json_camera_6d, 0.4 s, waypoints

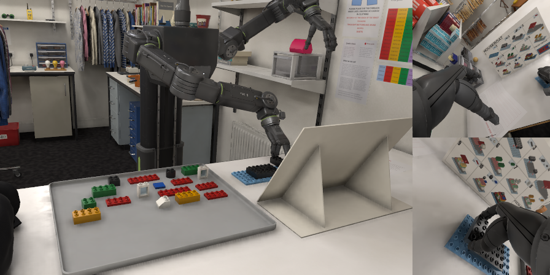R 251 75 1224, -5 95 30, 44 29 -85, 58, tips 13 8 105, 20 79 107, 6 78 105, -9 36 47, -18 35 43. L 402 -324 1283, -5 96 29, -59 -26 76, 81, tips 13 10 103, 18 -89 104, 3 -89 105, -11 -90 102, -24 -88 86. Base. Camera 471, 5 -95 -29
{"right": {"position": [0.251, 0.075, 1.224], "rotation": [0.898, -0.086, 0.432, 0.438, 0.287, -0.852], "gripper": 0.058, "thumb": [0.013, 0.008, 0.105], "index": [0.020, 0.079, 0.107], "middle": [0.006, 0.078, 0.105], "ring": [-0.009, 0.036, 0.047], "little": [-0.018, 0.035, 0.043]}, "left": {"position": [0.402, -0.324, 1.283], "rotation": [-0.804, 0.135, -0.579, -0.592, -0.263, 0.762], "gripper": 0.081, "thumb": [0.013, 0.010, 0.103], "index": [0.018, -0.089, 0.104], "middle": [0.003, -0.089, 0.105], "ring": [-0.011, -0.090, 0.102], "little": [-0.024, -0.088, 0.086]}, "base": [0.000, 0.000, 0.000]}

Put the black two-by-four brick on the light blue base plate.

{"right": {"position": [0.252, 0.084, 1.230], "rotation": [0.898, -0.085, 0.432, 0.438, 0.287, -0.852], "gripper": 0.043, "thumb": [0.015, 0.038, 0.099], "index": [0.019, 0.069, 0.108], "middle": [0.005, 0.057, 0.102], "ring": [-0.009, 0.036, 0.047], "little": [-0.018, 0.034, 0.044]}, "left": {"position": [0.402, -0.324, 1.283], "rotation": [-0.804, 0.135, -0.579, -0.592, -0.264, 0.762], "gripper": 0.081, "thumb": [0.013, 0.010, 0.103], "index": [0.018, -0.089, 0.104], "middle": [0.003, -0.089, 0.105], "ring": [-0.011, -0.090, 0.102], "little": [-0.024, -0.088, 0.086]}, "base": [0.000, 0.000, 0.000]}
